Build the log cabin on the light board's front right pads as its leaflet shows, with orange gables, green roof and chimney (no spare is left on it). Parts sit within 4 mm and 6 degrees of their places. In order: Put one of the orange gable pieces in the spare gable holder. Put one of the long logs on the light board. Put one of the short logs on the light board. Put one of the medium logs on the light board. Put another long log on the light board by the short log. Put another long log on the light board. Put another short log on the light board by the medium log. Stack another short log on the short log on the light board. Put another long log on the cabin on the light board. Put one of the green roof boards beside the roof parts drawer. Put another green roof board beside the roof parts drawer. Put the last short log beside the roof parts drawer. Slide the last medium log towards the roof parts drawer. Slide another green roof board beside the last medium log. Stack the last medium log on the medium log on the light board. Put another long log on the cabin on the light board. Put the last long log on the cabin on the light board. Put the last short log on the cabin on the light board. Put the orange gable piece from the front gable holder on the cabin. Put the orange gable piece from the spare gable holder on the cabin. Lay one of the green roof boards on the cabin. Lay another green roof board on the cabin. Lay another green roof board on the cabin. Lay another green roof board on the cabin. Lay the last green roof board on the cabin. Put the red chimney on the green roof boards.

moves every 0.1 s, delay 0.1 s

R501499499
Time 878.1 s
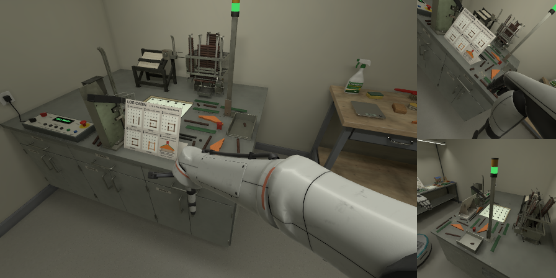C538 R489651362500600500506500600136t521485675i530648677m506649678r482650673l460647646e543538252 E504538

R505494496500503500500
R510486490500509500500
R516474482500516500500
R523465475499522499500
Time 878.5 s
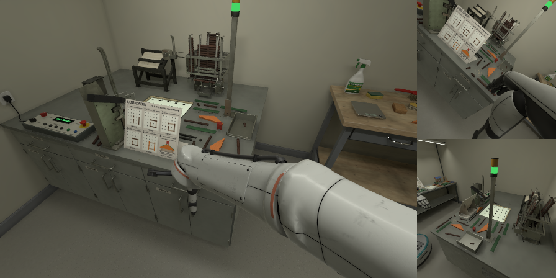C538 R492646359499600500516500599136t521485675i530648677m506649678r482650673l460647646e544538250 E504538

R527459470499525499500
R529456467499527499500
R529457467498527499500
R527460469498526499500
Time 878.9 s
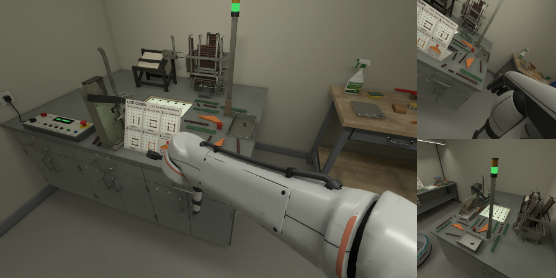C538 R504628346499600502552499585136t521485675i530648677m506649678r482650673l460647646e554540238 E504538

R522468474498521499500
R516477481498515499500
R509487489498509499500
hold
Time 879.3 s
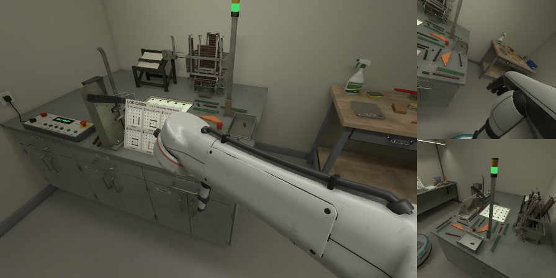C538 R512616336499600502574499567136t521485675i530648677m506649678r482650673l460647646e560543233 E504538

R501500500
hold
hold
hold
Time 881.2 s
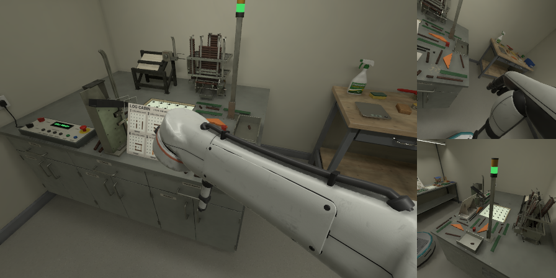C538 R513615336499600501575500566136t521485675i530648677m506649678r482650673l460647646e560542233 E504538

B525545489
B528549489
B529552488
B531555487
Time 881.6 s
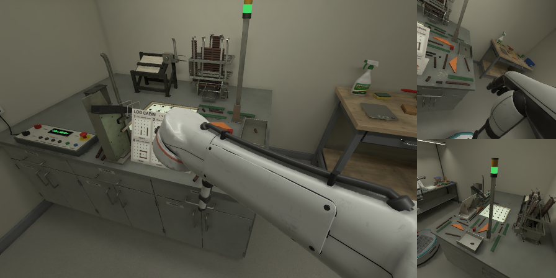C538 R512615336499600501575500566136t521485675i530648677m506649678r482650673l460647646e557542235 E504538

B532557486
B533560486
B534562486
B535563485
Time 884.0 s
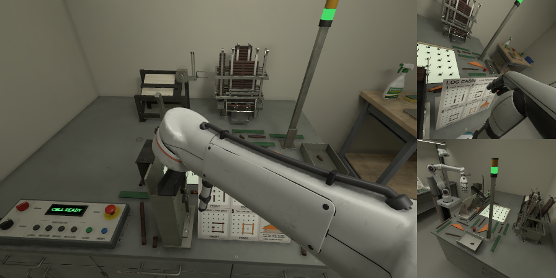C538 R513615336500600500575500566136t521485675i530648677m506649678r482650673l460647646e560542233 E504538

B505510497
hold
hold
hold
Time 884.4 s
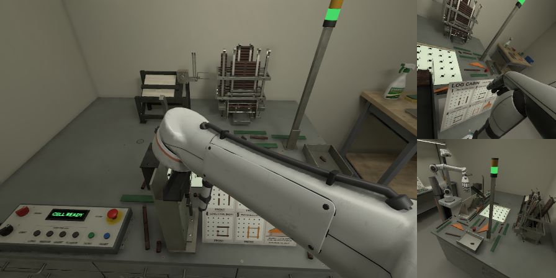C538 R513615336500600500575500566136t521485675i530648677m506649678r482650673l460647646e560542233 E504537

hold
hold
E496502
E478513
E454528
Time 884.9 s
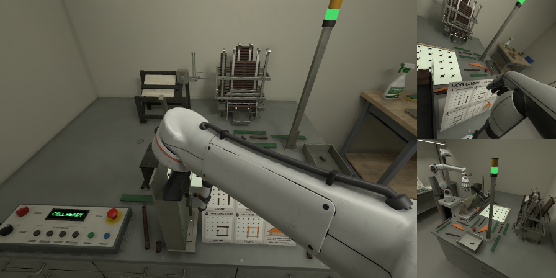C538 R512615336500600501574500567136t521485675i530648677m506649678r482650673l460647646e560542234 E503538

E439537
E445534
hold
hold
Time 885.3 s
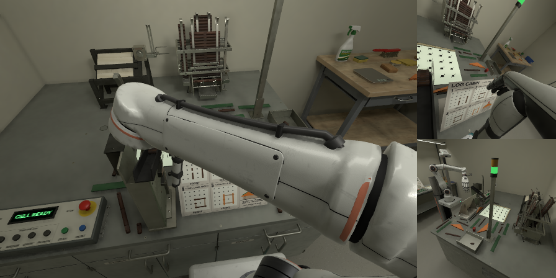C546 R486612336500600501557500582136t521485675i530648677m506649678r482650673l460647646e556539248 E490546

hold
hold
hold
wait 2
R501498500
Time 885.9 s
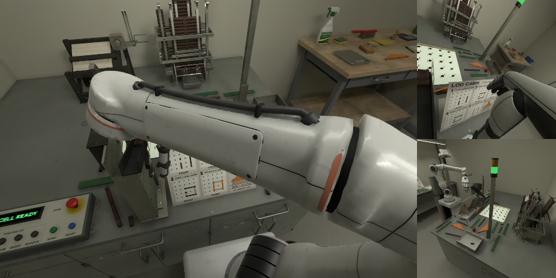C547 R483611336500600500555500584136t521485675i530648677m506649678r482650673l460647646e556538250 E488547

R501492500e500492500
R501483500e500483500
R501477500e500478500
R501474500e500478500
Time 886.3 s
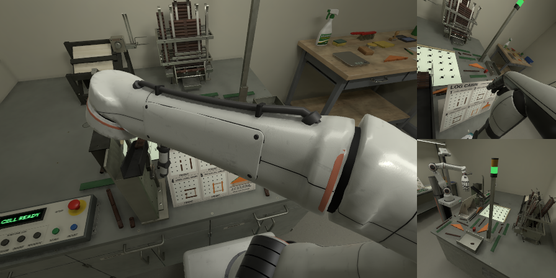C547 R483611336500600501555500584136t521485675i530648677m506649678r482650673l460647646e556538250 E488547

R500474500e500479500
R500478500e499479500
R501483501e499479500
R501488501e499481500
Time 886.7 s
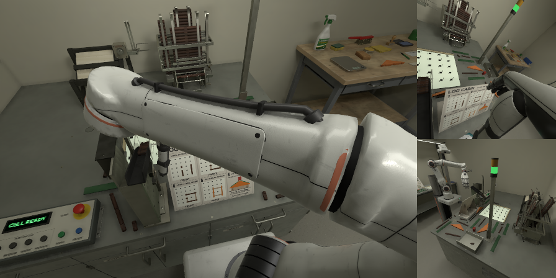C547 R483610336500600501555500584136t521485675i530648677m506649678r482650673l460647646e556540250 E488547

hold
hold
hold
hold
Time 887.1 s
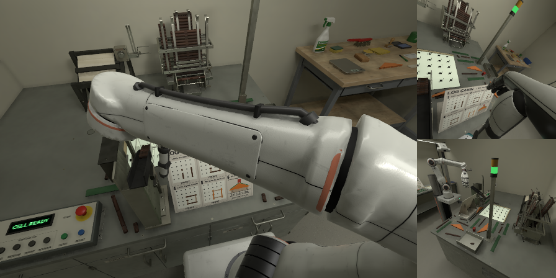C547 R483612336500600500555500584136t521485675i530648677m506649678r482650673l460647646e556538250 E488547

hold
B500503501
B499513504
B497525507
B496529508
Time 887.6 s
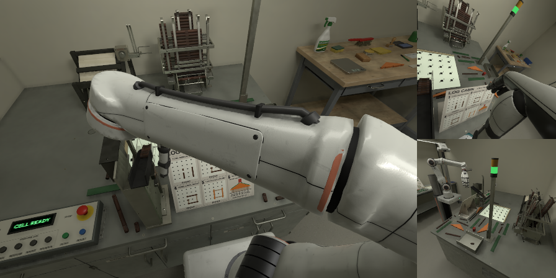C547 R483611336499600500554500584136t521485675i530648677m506649678r482650673l460647646e555539249 E488547

B497522507
hold
hold
hold
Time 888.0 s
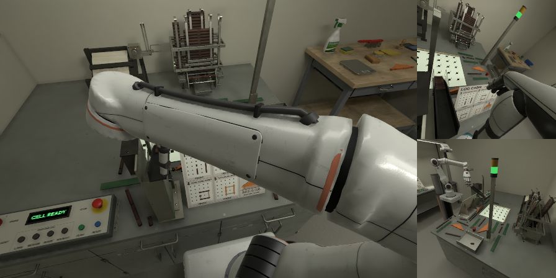C547 R483611336500600501555499584136t521485675i530648677m506649678r482650673l460647646e557538250 E488547

hold
hold
hold
hold
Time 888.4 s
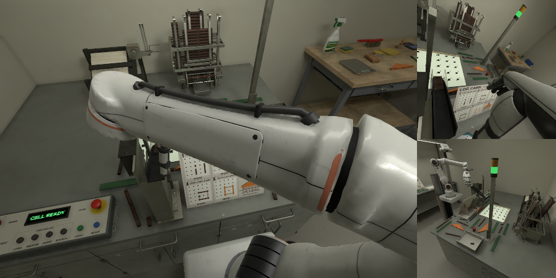C547 R483611336500600500555500584136t521485675i530648677m506649678r482650673l460647646e556538250 E488547

hold
Ri499500500m500495500r500499500
Ri497500500m500466495r500478502l501493503
Ri494500500m501428470r500439488l503462509
Ri493500499m502426443r503412448l509419487
Rm503452439r504433425l509417448
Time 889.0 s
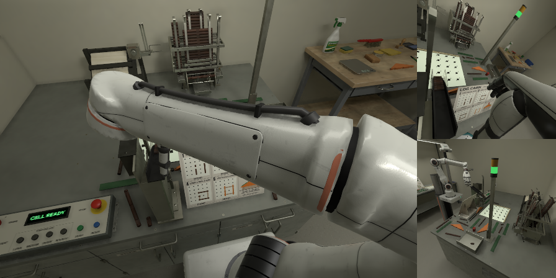C547 R483611336500600500555500584124t521485675i527648677m506611671r482623673l461635651e556538250 E488547

Rm502482462r503470441l506450435
Rm501496487l502488456
Rm500498492l500502482
R501500501t500501500i499500500r500501494l501501493
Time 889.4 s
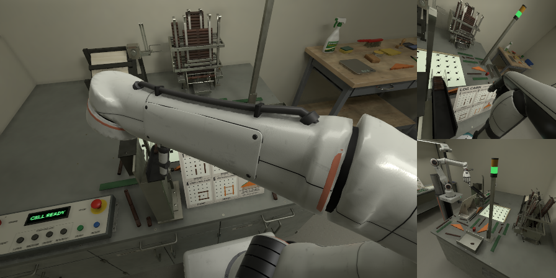C547 R483611336500600500555500584097t521484675i522643678m509562612r486556600l469554592e556538250 E488547

R504503510499499499500t500507501i500495500r500501494
R508508521498499498500t500512501i500490500
R513514536497498498500t500516501i500489500
R518519549497497497500t500513500i500490499
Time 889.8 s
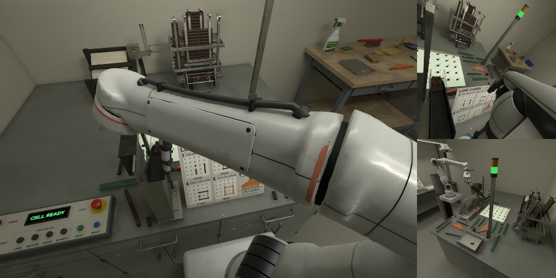C547 R484613341501600499554500584087t522491676i522637678m508562606r486557594l470555585e553538250 E488547

R521521556497496497500t500513500i500489500
R522523559497496497500t500513500i500488500
R523522559498496497500t500513500i500488500
R524523559498495498500t500505500i500495500m500500499r500500499l500501499
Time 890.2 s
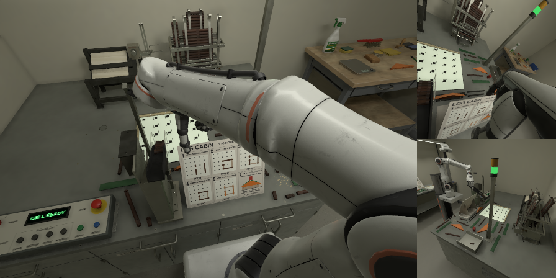C547 R493622363506599491549505587063t522508676i522623678m508562605r486557594l470555585e538535257 E488547

R525524558499495499500t500499500m501500500l500501500
R526525557500495498500t500502500i500499500
R525527555500494498500t500508500i500492500m500500499r500500499l500500499
R525529553500494499500t500501500i500499500m499500500r500500501l500499500
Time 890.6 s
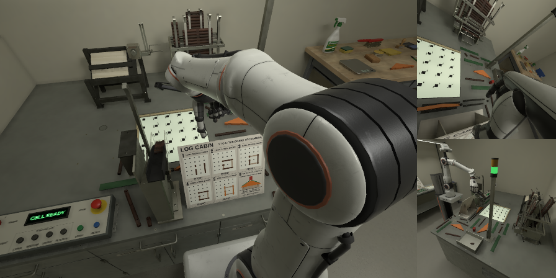C547 R504633388510598486542509590055t522513677i522617678m509562605r486557594l470556585e528535276 E488547

R526531552501494499500t500503500i500497500r500500501
R526532551501494499500t500499500i500503500m500500501r500500501l501500501
R526534551501494499500t500501500
R526534550502494500500
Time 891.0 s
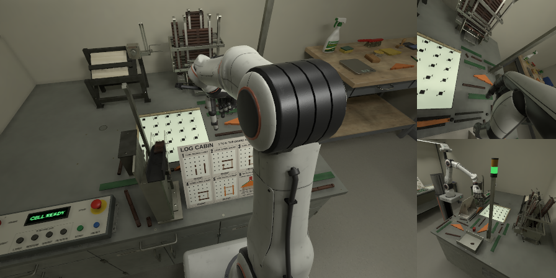C547 R516649414514598483533512594049t522518677i522614678m508562605r486557594l470555585e524544302 E488547

R527535550502494500500
R527535549503494500500
R527536549503493499500
R527535549503493499500
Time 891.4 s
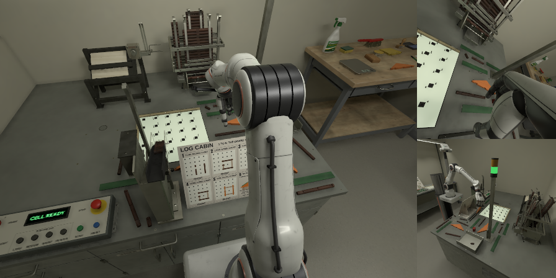C547 R526663433515597483525513596049t522518677i522615678m509562605r486557594l470556585e526553317 E488547

R527535548504494500500
R527536548505493500500
R527536548506493499500
R527536547506493499500
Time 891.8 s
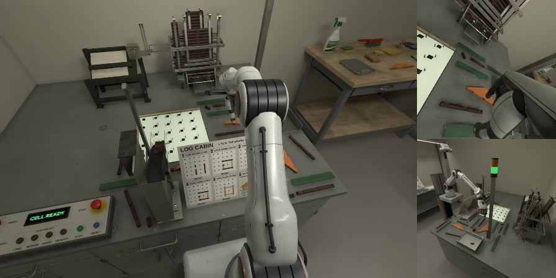C547 R538679455518597486515511598049t522518677i522615678m509562606r486557594l470556585e530571335 E488547

R527535544507493499500
R526534541507494500500
R520527532507495500500
R515519523507496499500
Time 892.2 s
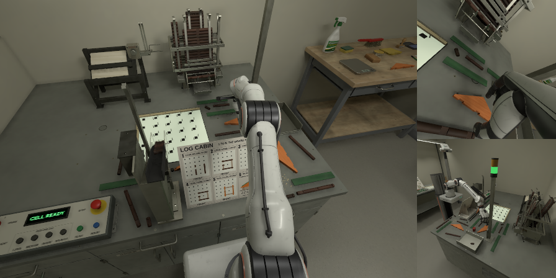C548 R550696476520598494504505600049t522518677i522615678m509562606r486557594l470556585e537600349 E488547

R507508513
R502502504
hold
hold
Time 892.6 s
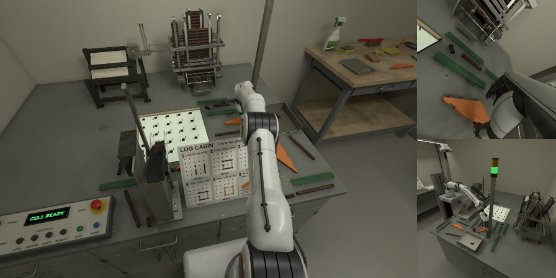C548 R553700481521598499502501600049t522518677i522615678m509562606r486557594l470556585e538604350 E488547

hold
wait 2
R499498499
hold
hold
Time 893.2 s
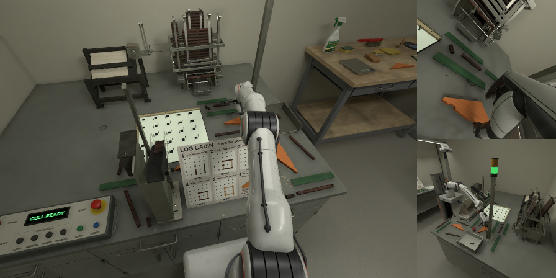C547 R553700481521598500502500600049t522518677i522615678m509562606r486557594l470556585e538603350 E488547

hold
R499506498
R499512498
R500515499
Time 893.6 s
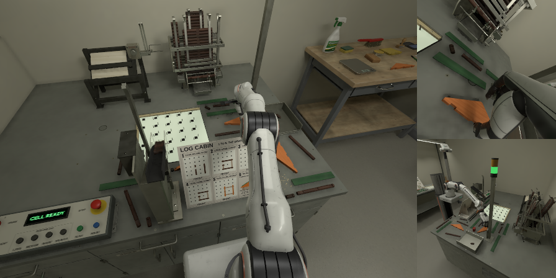C547 R553702481521598500502500600049t522518677i522615678m509562606r486557594l470556585e538604350 E488547

R500512500
R500509499
R500506498
hold
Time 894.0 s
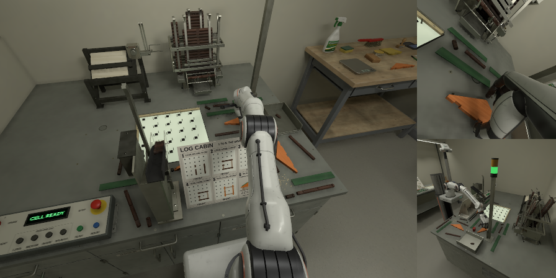C548 R553707481521598500502500600049t522518677i522615678m509562606r486557594l470556585e538608351 E488547

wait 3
Ri499500500
hold
hold
Rt499505500i500495500
hold
Rt500505500i501495500
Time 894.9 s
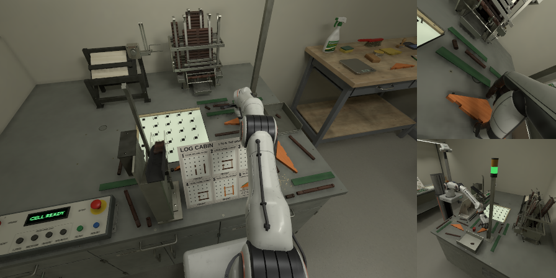C547 R553707481521598500502500600048t522519677i521615678m509562606r486557594l470556585e538608351 E488547

Rt500504500i500495500
Rt500504500i500495500
Rt500504500i500495500
Rt500504500i500495500
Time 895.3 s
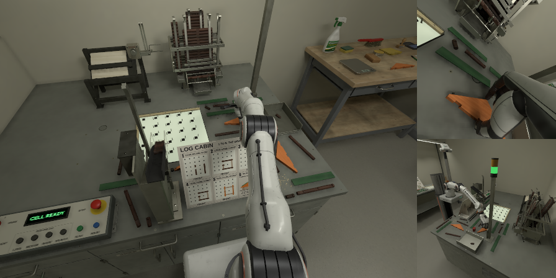C547 R553707481521598500502500600039t521525677i521609678m509562605r486557594l470556585e538608351 E488547

Rt500505500i500495500
Rt500505500i500495500
Rt500502500i500497500r500500499
Rt500506499i501492499m500500497r500501497l500500498
Rt501511498i502487498m500499495r500500496l501500496
Rt501512498i502486498r500500496
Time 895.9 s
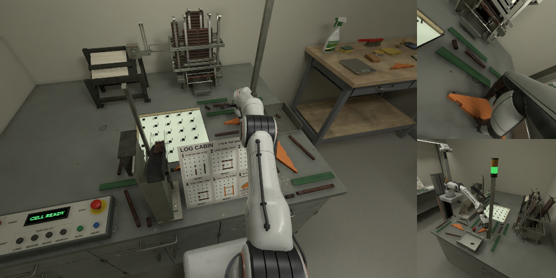C547 R553707481521598500502499600034t521528677i521606678m509562605r486557593l470556584e538608351 E488547

Rt501513498i501486498m500500495r500500496l501501496
Rm500500495r500500496l501501496
Rr500500496
Rm500500496r500501496l500501497
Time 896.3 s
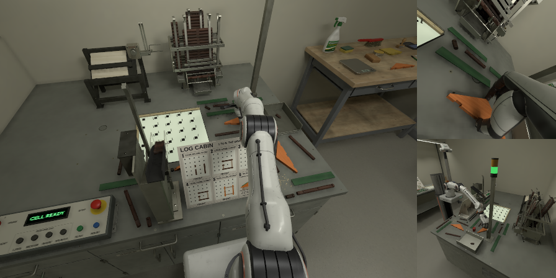C547 R553707481521598500502499600033t521529677i521605678m509561598r486557588l470557579e538608351 E488547

Rm500500496r500501496l500501497
R501494499
R501485498i502486498m500501496r499501496l500501497
R494479499501500500500
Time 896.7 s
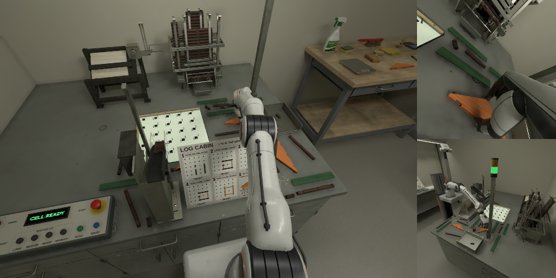C548 R553707481521598500502500600032t521529677i521604678m509561593r486558583l470558575e538607351 E488547

R483480498502500499500
R467486497503499499500m500502498r500502498l500501498
R449489496505498499500
R438491494507497498500
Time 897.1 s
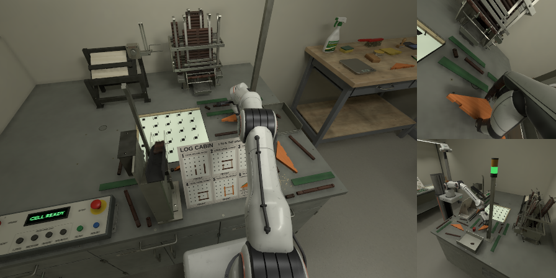C547 R545699481521598503501496600033t521529677i521604678m509563590r486559581l469559573e535599349 E488547

R433490493508496499500r499502499
R433490492508496501500
R433491491508495502500
R433494490507494501500
